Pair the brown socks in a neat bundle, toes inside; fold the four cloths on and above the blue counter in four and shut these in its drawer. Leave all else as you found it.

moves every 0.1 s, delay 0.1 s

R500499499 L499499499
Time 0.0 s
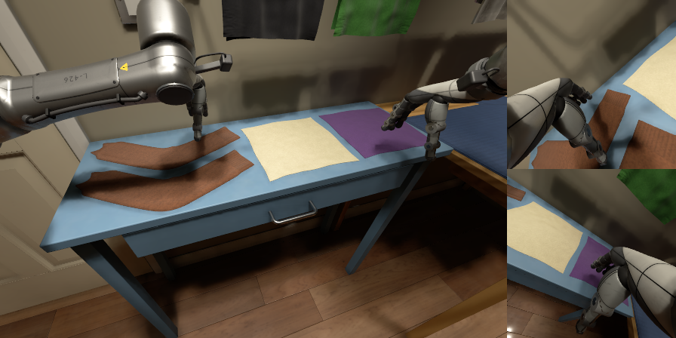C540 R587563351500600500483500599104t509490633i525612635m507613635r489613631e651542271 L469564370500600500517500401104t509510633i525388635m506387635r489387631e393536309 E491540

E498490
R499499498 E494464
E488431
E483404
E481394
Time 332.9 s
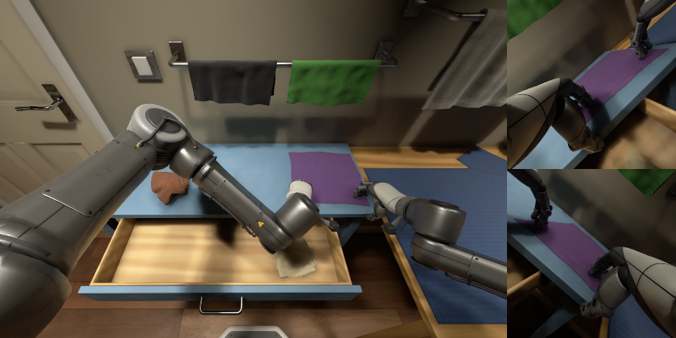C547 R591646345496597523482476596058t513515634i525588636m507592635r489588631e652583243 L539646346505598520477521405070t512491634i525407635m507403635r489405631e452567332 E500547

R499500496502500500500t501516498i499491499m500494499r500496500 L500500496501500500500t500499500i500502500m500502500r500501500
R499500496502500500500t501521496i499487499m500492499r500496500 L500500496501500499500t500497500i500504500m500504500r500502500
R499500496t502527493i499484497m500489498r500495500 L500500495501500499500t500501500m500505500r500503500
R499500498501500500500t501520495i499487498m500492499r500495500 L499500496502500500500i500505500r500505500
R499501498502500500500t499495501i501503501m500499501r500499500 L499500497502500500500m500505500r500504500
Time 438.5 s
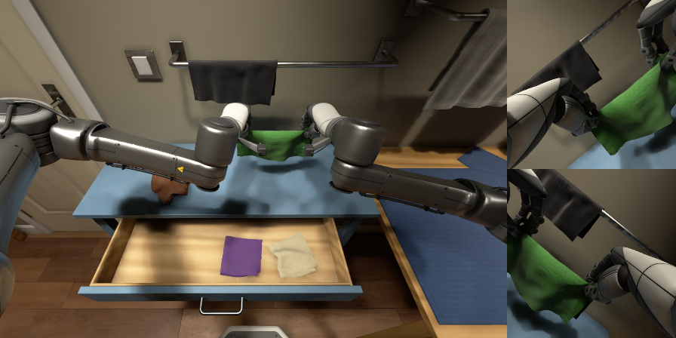C547 R541597377494587550485450585000t518545634i525559636m507560635r489554632e629585297 L495597377505587549487549414000t518454633i525440635m506441634r489444631e400557323 E500547

R494520506t501510497 L494520507t500493497
R494519506t501510496 L495518506t500493497
R496516506t501510496 L496516505t500493497
R496513505t501510496e495505501 L496514505t500493498
R498511504t501510497 L497511504t500493498
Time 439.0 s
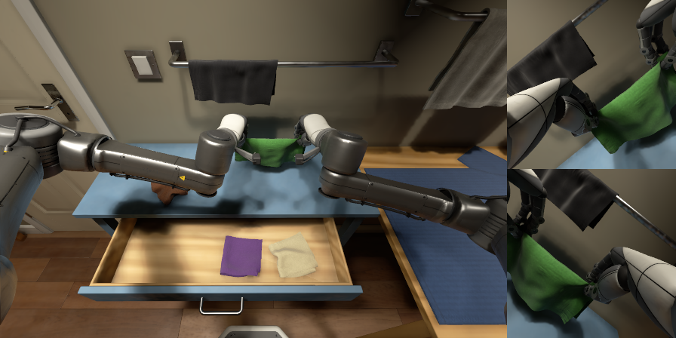C547 R538607381494587550485450585000t518545634i525559636m507560635r489554632e625592297 L492608381505587549487549414000t518454633i525440635m506441634r489444631e399564321 E500547

R499508502t501510497 L498508503t500493498
R499504500t501510497 Lt500493497
Rt501510496 Lt500493497
Rt501510496 Lt500493497
Rt501510496 Lt500493497
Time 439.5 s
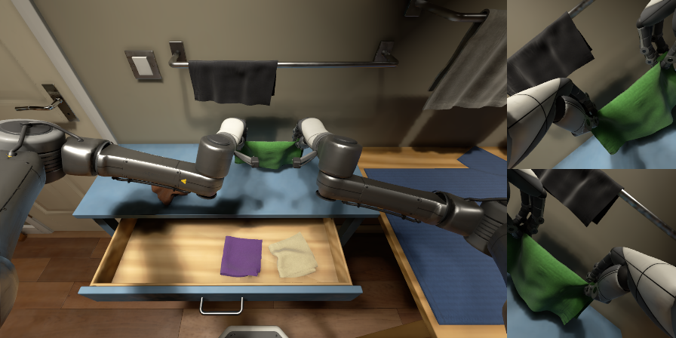C547 R538611382493586550485450585000t518545634i525559636m507560635r489554632e624594297 L491611382505587549487549414000t518454633i525440635m506440634r489444631e398566321 E500547

Rt501510497m500497499 L500499499t500493498
Rt501510497 Lt500493498
R500499499t501510496 Lt500493498
R501499499t501510496 L501499499t500493497
Rt501510496 Lt500493497
Rt501510496 Lt500493497
Rt501510496 Lt500493498
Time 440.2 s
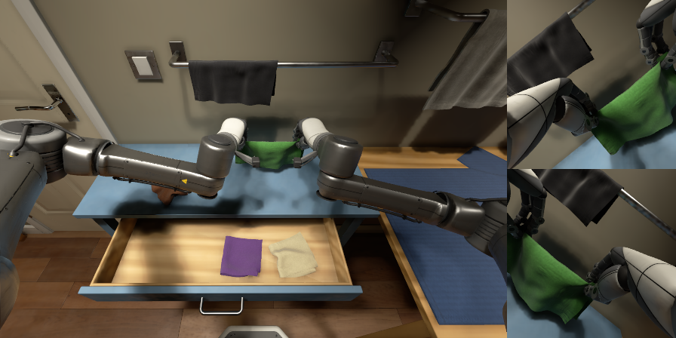C547 R538611382493587550485450585000t518545634i525559636m507560635r489554632e624594296 L492611382505587549487549414000t518454633i525440635m506440634r489444631e399566321 E500547

Rt501510497 Lt500493498
Rt501510497 Lt500493498
Rt501510497 Lt500493497
Rt501510496i498492497 Lt500493497
R499500499t501510496 L499501499t500493497
R499502498t501510496 L499503498t500493497
R500505496t501510497 L500504496t500493497
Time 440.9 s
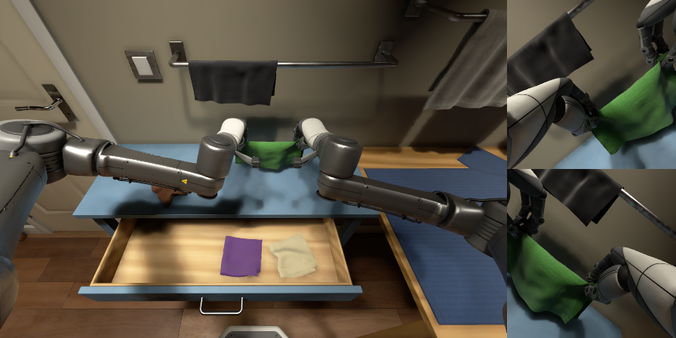C547 R538611382493587550485450585000t518545634i525559636m507559635r489554632e624594296 L492611382505587549487549414000t518454633i525440635m506440634r489444631e399567321 E500547

R500507495t501510497 L500506495t500493498
R500507494t501510497 L500507494t500493498e501504500
R499508494t501510496 L499508493t500493498e502504500
R499508493t501510496 L499509493t500493497e501506499
R499508493499500500500t501510496 L500509493t500493497e500508498
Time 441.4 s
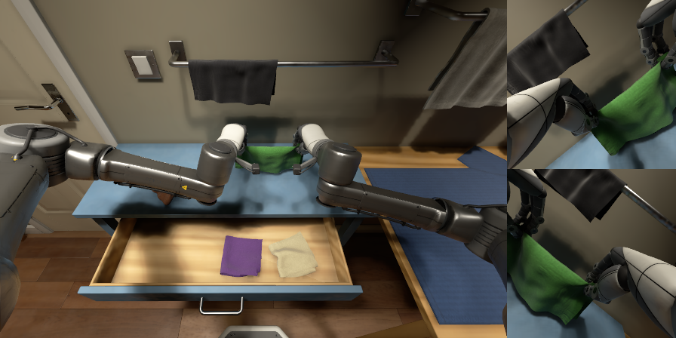C547 R538615380494587550485450585000t518545634i525559636m507560635r489554632e624596294 L492615379505587549487549414000t518454633i525440635m506440634r489444631e399568320 E500547

R500508492t501510496 L500508493t500493497e502507499
R500508492t501510497 L500507492t500493498
R500508491t501510497 L500507491t500493498
R499507491t501510497 L500508490t500493498
R499507490t501510496 L500509489t500493497
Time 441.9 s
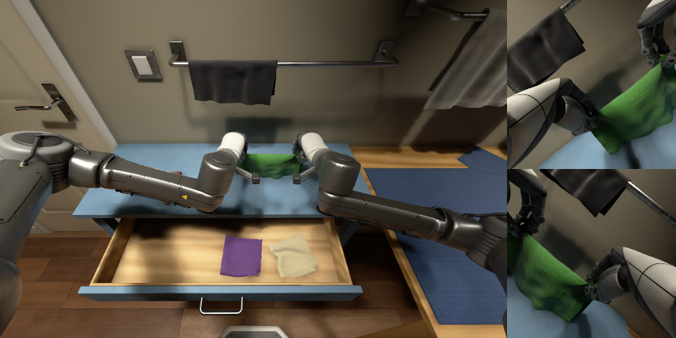C547 R538620376493587549485451586000t518545634i525559636m507559635r489554632e625599291 L492620376505587549487550414000t518454633i525440635m506440634r489444631e399572320 E500547

R500508489t501510496 L499509489t500493497
R500509488t501510496 L499508489t500493497
R500509488t501510496 L500508488499500500500t500493497
R500509489499500500500t501510497e502503495 L500508488t500493498e501505499
R499508489t501510497e502502495 L500508489t500493498e501504499
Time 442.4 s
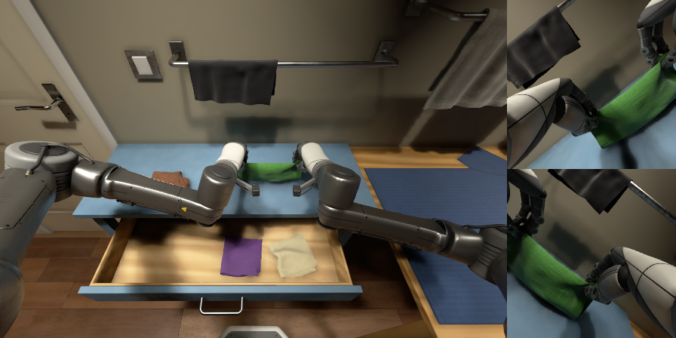C547 R538625371493587549485451586000t518545634i525559636m507559635r489554632e625603287 L492625370505587548487549414000t518454633i525440635m506441634r489444631e399577318 E500547

R499507489t501510497e501503495 L499508490t500493498
R499506489t501510496 L499507489t500493497
R500506490t501510496 L500506489499500500500t500493497
R500505491t501510496 L500505491t500493497
R500505492499500500500t501510497 L500504493t500493498
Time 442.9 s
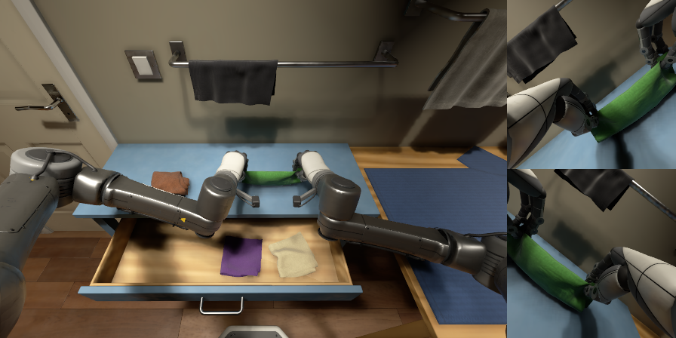C547 R538629366493587548485451586000t518545634i525559636m507559635r489554632e626605284 L492629365505588548487548413000t518454633i525440635m506440634r489444631e399580317 E500547

R500504493t501510497 L500504493t500493498
R500502495t501510497 Lt500493498
Rt501510496 Lt500493497
R499499499t501510496 L499499499t500493497
Rt501510496 Lt500493497
Rt501510496 Lt500493497
Rt501510497 Lt500493498
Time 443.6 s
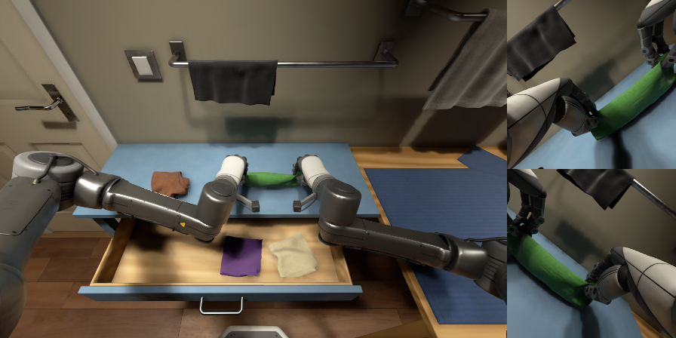C547 R538630364493588547485452587000t518545634i525559636m507559635r489554632e626606282 L492630363505588548487548413000t518454633i525440635m506441634r489444631e399582316 E500547

Rt501510497 L500500498t500493498
R500501497t501510497 L500501497t500493498
R500503495t501510496 L500503495t500493497
R500504493499500500500t501510496 L500504493499500500500t500493497
R499505492t501510496 L500505492t500493497e501502500
R499507491499500500500t501510497 L499506491499500500500t500493497e501503499
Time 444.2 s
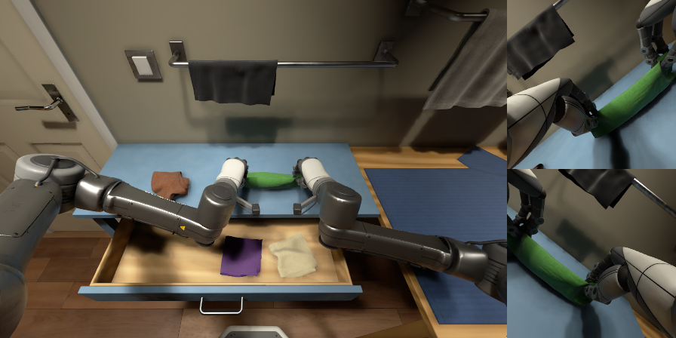C547 R539632362493588547485453587000t518545634i525559636m507559635r489554632e626607281 L492632361505588547487547413000t518454633i525440635m506440634r489444631e399583316 E500547

R499508489499500500500t501510497 L499507490498500500500t500493498e501505498
R500508489499500500500t501510497 L500508489t500493498e501507497
R500508489498500500500t501510496 L500509488498500500500t500493498e501507497
R500508488t501510496 L499509488t500493497e501506497
R500508488498500500500t501510496 L499509489499500500500t500493497e501507497
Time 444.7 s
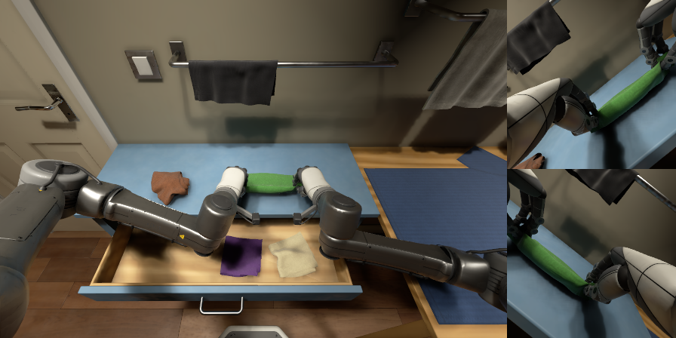C547 R538637357493589545485455588000t518545634i525559636m507559635r489554632e627609277 L492637356505590544487545411000t518454633i525440635m506440634r489444631e399586315 E500547

R500509489t501510496 L500508489499500500500t500493497e501507497
R499508490498500500500t501510497 L500508489498500500500t500493498e501506498
R499507491t501510497 L500507490t500493498e501505498
R500506492t501510497 L500506492499500500500t500493498
R500504493499500500500t501510496 L500504493t500493497
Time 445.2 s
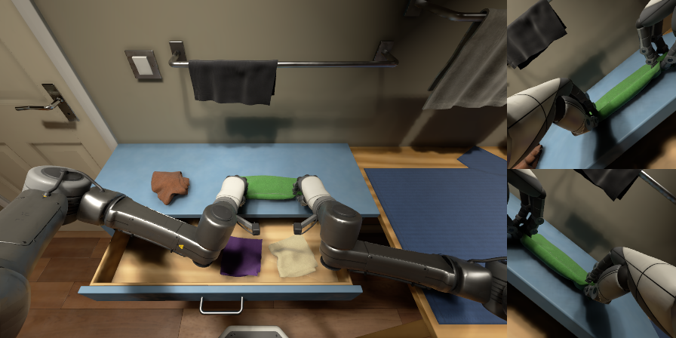C547 R539641351493590542485457589000t518545634i525559636m507559635r489554632e627611274 L492641351505590542487543410000t518454633i525440635m506440634r489444631e400589313 E500547

R500503494t501510496 L499503495499500500500t500493497
Rt501510496 L499502497t500493497
R499500499t501510497 Lt500493497
Rt501510497 Lt500493497
Rt501510497 L500499499t500493498
Rt501510497 Lt500494498
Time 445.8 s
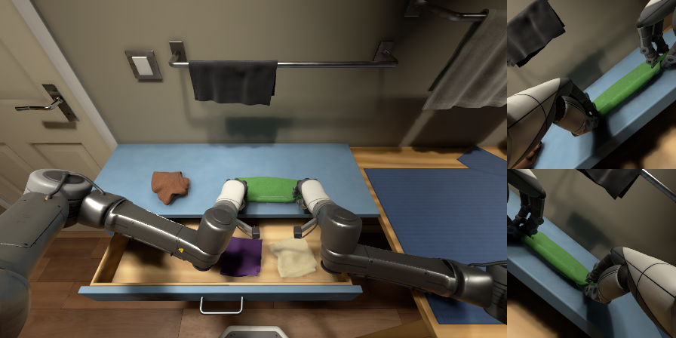C547 R539643350493591541485458590000t518545634i525559636m507560635r489554632e627612272 L492643349505591541487542410000t518454633i525440635m506441634r489444631e400591312 E500547

Rt500506498i499494498m500498499r500502500 Lt500494499i499505499
Rt500500499i500498499m499500500r500505500 L500498499t500495499i499504499
R500498498t499494500i500503499m500502500r500508500 Lt500498499i500503499m500501500r500499500
R500497498t499496500i500501499m500501500r500505500 L500498499t499503500i500500499m500499500r500495500
Rt499493501i500505500m500504500r500506500 L499497498t499508501i500497500m500496501r500492500
R499497499499499500500t499497500i500503500m500502500r500503500 L499497498499500499500t499506501i500497501m500497501r500495500
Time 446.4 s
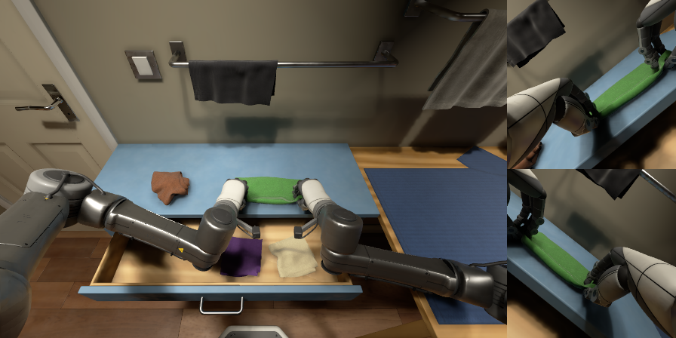C547 R539642350493591541485458590004t517540634i525560635m507561635r489561631e627612272 L492642349505591541487542410000t517456633i525440635m506440635r489441631e400591313 E500547

R499497498t499496500i500504500m500504500r500504500 L500498498t499507501i500495501m500496501r500495500
Rt500499500m500502500 L500498498t500503500i500498500m500498500r500498500
R500498497t499496500i500504500m500504500r500504500 L500498497499500500500t499505500i500496500m500495500r500495500
R500498497499500500500t500498500i500502500m500502500 L499498497t500501500i500499500m500499500r500499500
R500498496498500499500t499495500i500505501m500505500r500505500 L499498496499500501500t499503500i500496500m500496500r500496500
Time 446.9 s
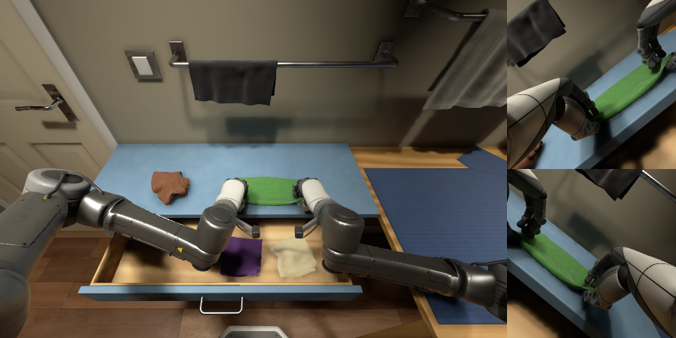C547 R538641349493591540485459590015t516535634i525566635m507566635r489567631e628611273 L492642348506592539487540409015t516465634i525434635m506434635r489433631e399591312 E500547

R500498495t500498500i500502500m500502500r500502500 L499498495499500501500t500501500i500498500m500499500r500498500
R500498495498500500500t499495500i500505500m500505500r500504500 L499498495498500500500t499505500i500495500m500495500r500495500
R500498495498500500500t500499500i500501500m500501500r500501500 L499498495498500500500t500502500i500499500m500499500r500499500
R500498496498500499500t499496500i500504500m500504500r500504500 L499497496498500500500t499504500i500496500m500496500r500496500
R500498497498500499500t500498500i500502500m500502500r500502500e501495506 L499497498498500500500t500501500i500499500m500499500r500499500e500494503
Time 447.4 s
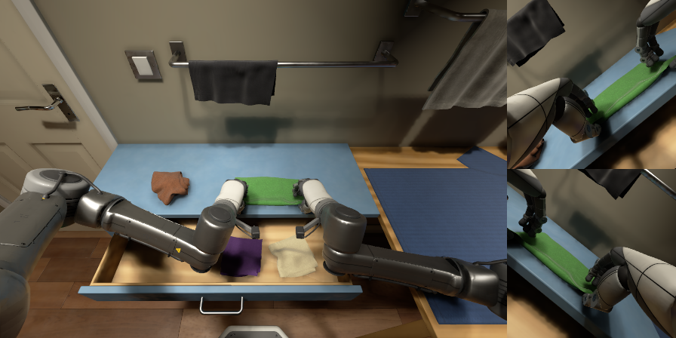C547 R539641347493593537484463591024t515530634i525571635m507571635r489571631e628610273 L492641346505593537487537408022t515469634i525430635m506430635r489429631e399590312 E500547

R500495499498500500500t499495500i500505500m500505500r500505500 L499495499498500500500t499504500i500496500m500495500r500496500
R499493500497500500500t500499500i500501500m500501500r500501500 L500493500497500501500t500501500i500499500m500499500r500499500
R499491500497500499500t499496500i500504500m500504500r500504500 L500490500497500501500t499504500i500496500m500496500r500496500
R500489500497500499500t500498500i500501500m500501500r500502500 L500489500497500501500t500501500i500499500m500499500r500499500
R500487500497500500500t499495500i500505500m500505500r500505500 L499487500497500500500t499504500i500496500m500496500r500496500
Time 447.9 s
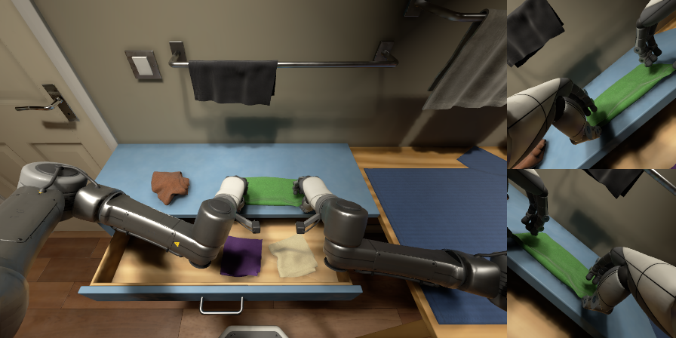C547 R539638347494594532484467593034t514526634i525576635m507576635r489576632e629608276 L492638346504595532486532406031t515473634i525426635m506425636r489425631e399587314 E500547

R500486501497500500500t500499500i500501500m500501500r500501500 L500486500497500500500t500501500i500499500m500499500r500499500
R499486501497500499500t499496500i500504500m500504500r500504500 L500487500497500500500t499504500i500496500m500496500r500496500
R500486500497500499500t499496500i500504500m500504500r500504500 L500488501497501501500t500501500i500499500m500499500r500499500e501486506
R502487500497499499500 L500489501497502501500t499504500i500496500m500496500r500496500
R505487501497498499500 L501490502497503501500t500501500i500499500m500499500r500499500
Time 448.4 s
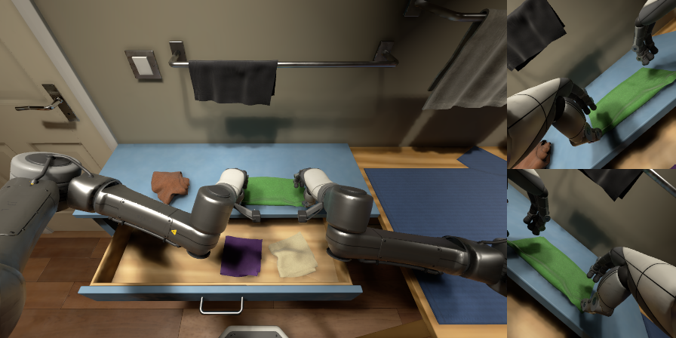C547 R539632347495596527484473595045t514520634i525581635m507581635r489582632e629604281 L492632347504596527485527405038t514476634i525422636m506422636r489421631e398582316 E500547

R510487501497497499500 L501491503497505501500t499504500i500496500m500496500r500496500
R516487500497495499500e519472498 L501490504497508501500t500501500i500499500m500499500r500499500
R520486500497493499500e524465494 L502490504496511501500t499504500i500496500m500496500r500496500
R523485501497493499500 L502490504496512501500t500501500i500499500m500499500r500499500
R525485501496492499500 L502490505497513501500t499504500i500496500m500497500r500496500
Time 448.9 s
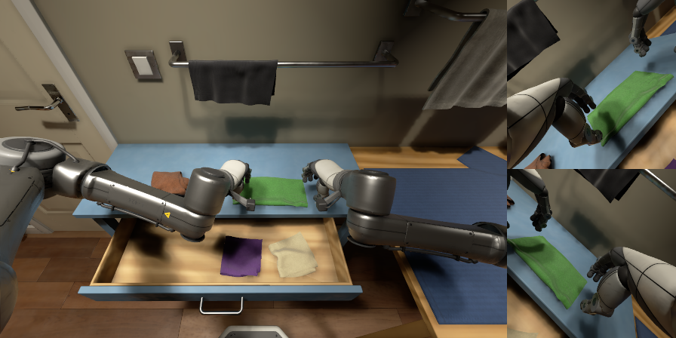C547 R547625348495598521475479594047t513519634i525582635m507582635r489583632e637592281 L493627349505598520472520406046t514480634i525418636m507417636r489417631e395573317 E500547

R526486501496491499500 L501491505497514501500t500501500i500499500m500500499r500499500
R526487501497491499500 L502492505496515501500t499504500i500496500m500496500r500497500
R526488501497492499500 L502492505497514501500t500501500i500499500m500499500r500499500e493476500
R524488501497493499500 L502493505497513501500t499504500i500497500m500496500r500496500
R522490500498493500500 L502494504497512501500t500502500i500499500m500499500r500499500
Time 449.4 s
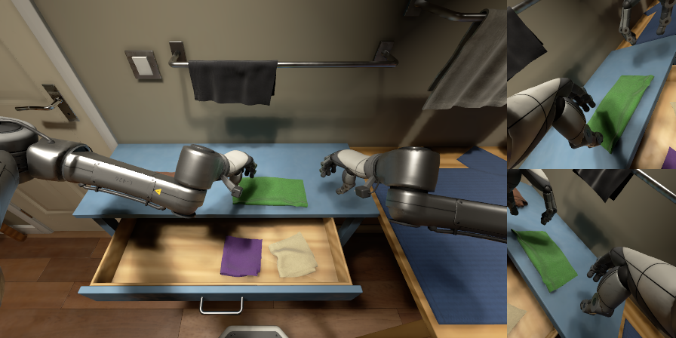C547 R561619348495599514460485590047t513519634i525582635m507582635r489583632e649571273 L494623351506599512448514416053t513483634i525414636m507414635r489414631e390562317 E500547

R519492500498494500500 L501496504498510501500t499505500i500496500m500496500r500496500
R514493500499495500500 L500497503498507500500t499505500i500495500m500495500r500495500
R507495500 L500498501499504500500
hold
hold
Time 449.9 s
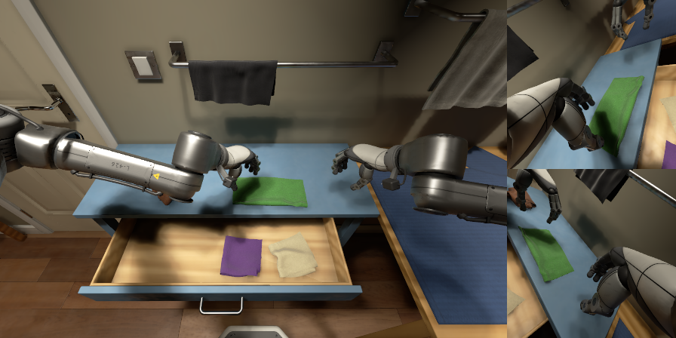C547 R568616349493599511453487587047t513519634i525582635m507582635r489583632e653557267 L495622353506599508437510423065t512489634i525409636m507408635r489408631e389555317 E500547

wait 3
R499500498 L498499498
hold
hold
Li500499500
L501501500500503500500t500502500i500498500m500499500r500499500
L504501502500506500500m500498500r500498500
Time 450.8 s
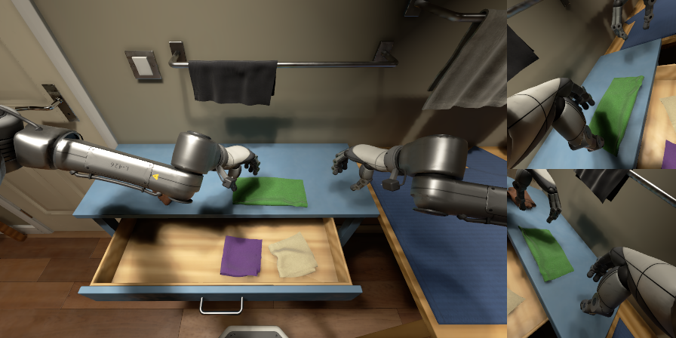C547 R568616349493599511453487587047t513519634i525582635m507582635r489583632e653558267 L495622353506599508437510423066t512490634i525408636m507408635r489407631e389555317 E500547

L507502503499509501500t500502500i500498500m500498500r500498500
R499499499 L508503503499510501500t500502500i500498500m500497500r500498500
L509503503499511501500r500498500
L509504503499512501500t500503500i500498500m500498500r500498500
L510505504500514501500
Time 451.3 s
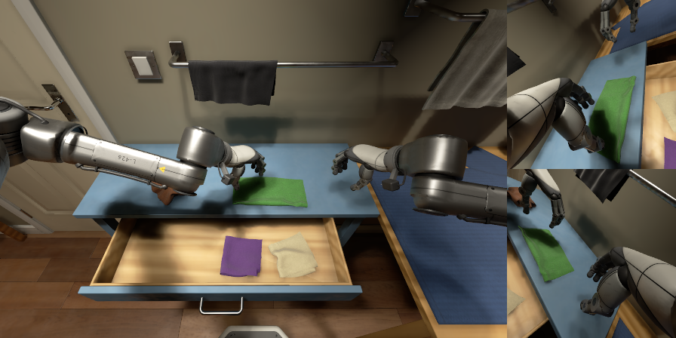C547 R568616349493599511453487587047t513519634i525582635m507582635r489583632e653558267 L499624355506600506425508434071t511492634i525405636m507405635r489405631e392552319 E500547

L511506503499514501500t500503500i500498500m500498500r500498500
L511506503499514502500
L511506504499514502500i500498500m500498500r500498500e524477512
L511506504499514501500e527476512
L511506504499514501500t500502499i500498500m500498500r500498500e528477511
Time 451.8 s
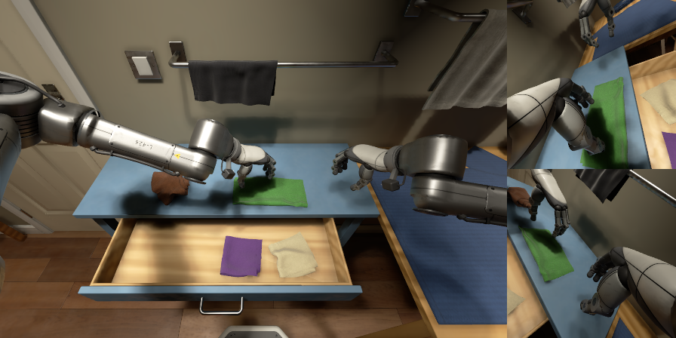C547 R568616349494599511453487587047t513519634i525582635m507582635r489583632e653558267 L505628357503600503411504455077t511496634i525403636m507403635r489402631e401545324 E500547

L510507503500513501500r500498500
L509507503500512501500t500503500i500498500m500498500r500498500
R499498499500500499500 L508506502499511501500m500498500r500498500
L507507501499510501500t500501500r500499500
L506507501500508501500t500501500i500498500m500498500r500498500
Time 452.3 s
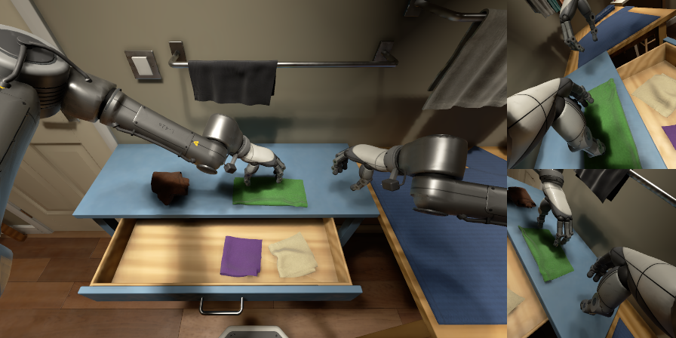C547 R568616349494599511453487587047t513519634i525582635m507582635r489583632e653558267 L510632359502600500403502477083t510499634i525400636m507400635r489399631e416532329 E500547

L504507501500506501500
L502507499500505500500r500499500
L501507499500504500500
L501508498500503500500
L502509498501503500500
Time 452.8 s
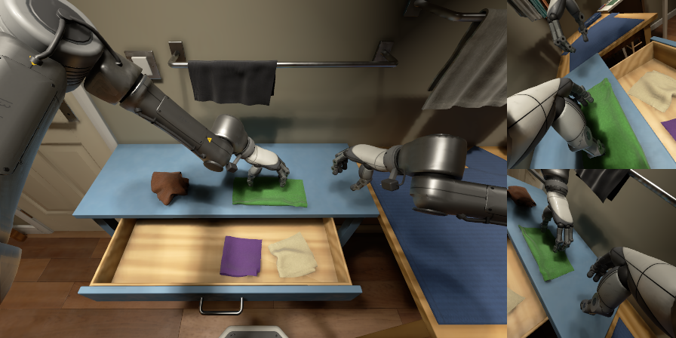C547 R568616349494599511453488587047t513519634i525582635m507582635r489583632e653558267 L512636360501600500401501489086t510500634i525398636m507398635r488398631e431524331 E500547

L501510498501503500500
L501510498500503500500
L501509498500502500500
L501508498
L499507499500501500500
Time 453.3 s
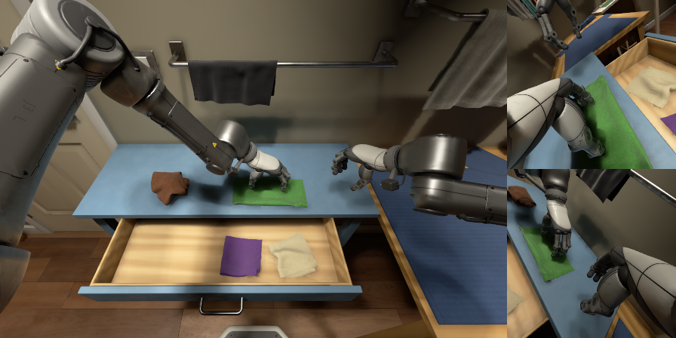C547 R568616348494599511453488587047t513519634i525582635m507582635r489583632e653558267 L514641360501600500400501494086t510500634i525398636m507398635r488398631e437526332 E500547

L499505499
hold
hold
hold
hold
hold
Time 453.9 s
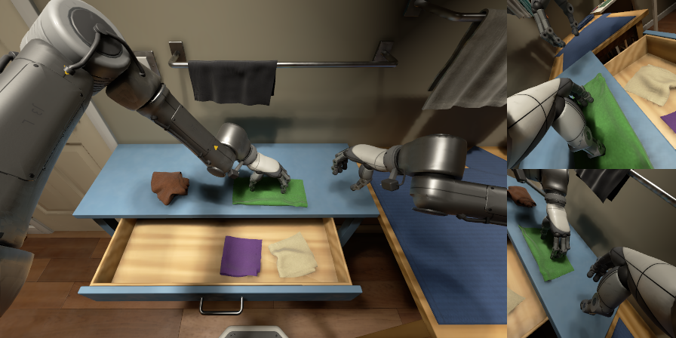C547 R568616349494599511453488587047t513519634i525582635m507582635r489583632e653558267 L514644360501600500400501495086t510500634i525398636m507398635r488398631e438527332 E500547

hold
L499501497
hold
L499500498m499499501
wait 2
L499501500500499500500m500499500
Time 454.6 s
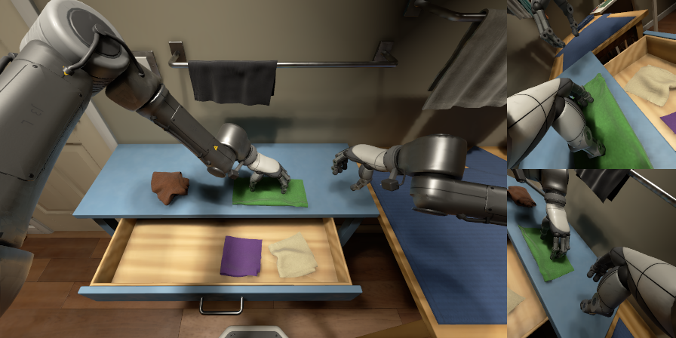C547 R568616349494599511453487587047t513519634i525582635m507582635r489583632e653558267 L514644360501600500400501495086t510500634i525398636m506398636r488398631e437528332 E500547

L499501501500497500500
L498501502500495501500
L497501503500493501500
L498502503500492500500
L497501505500491500500
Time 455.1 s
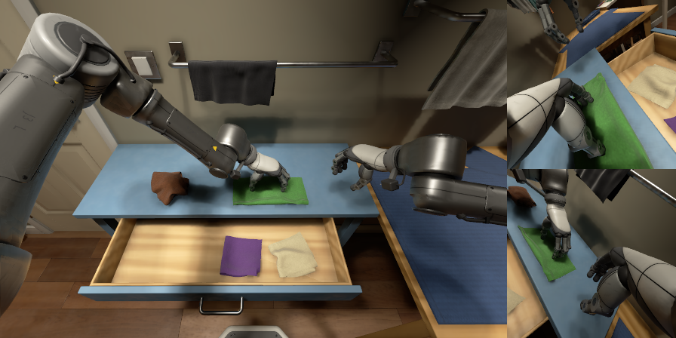C547 R568616349494599511453487587047t513519634i525582635m507582635r489583632e652558267 L514644361501600500401501487086t510500634i525398636m507397635r488398631e431532333 E500547

L496501506501490500500m500501500
L496501506501489500500
L496501505500489500500
L496501505500489500500
R499499499 L497501505500488500500m499501501
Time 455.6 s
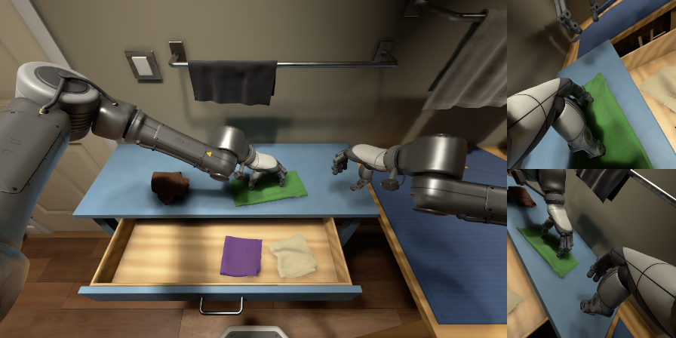C547 R568616349494599511453487587047t513519634i525582635m507582635r489583632e653558267 L513644364501600500405501470086t510500634i525398636m507398635r488398631e418547331 E500547

L497501505500488500500
L496501505500489500500
L496502505501489500500
L497502504501489501500
L497501504500488501500m499501500
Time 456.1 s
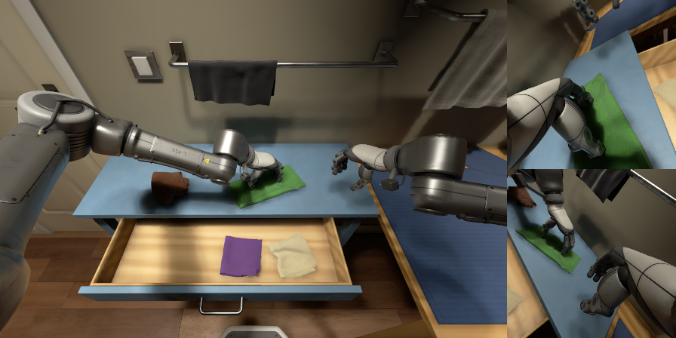C547 R568616349494599511453487587047t513519634i525582635m507582635r489583632e653558267 L512644367501600501413502451086t510500634i525398636m507398635r488398631e412558329 E500547

L497502504500488500500t500499500
L496502504500487500500
L496501503500487500500t500499500
L497501503500487500500
L497501503500487500500
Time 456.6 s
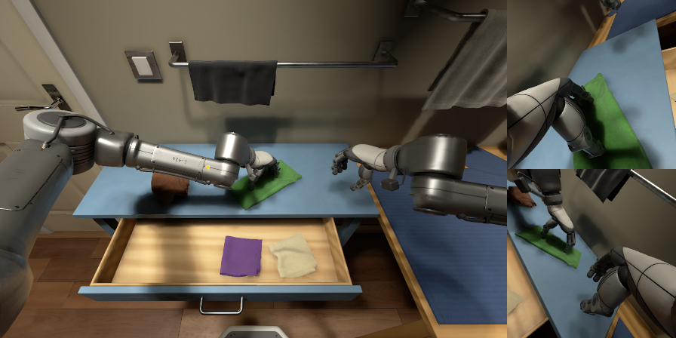C547 R568616349494599511453487587047t513519634i525582635m507582635r489583632e653558267 L511644369501600501426502433085t510500634i525398636m506399635r488398631e410565327 E500547

L497501503500487501500
L497501503500487501500
L497501502500487500500m500500501
L497501502500487500500
L497502501500487500500m500499500
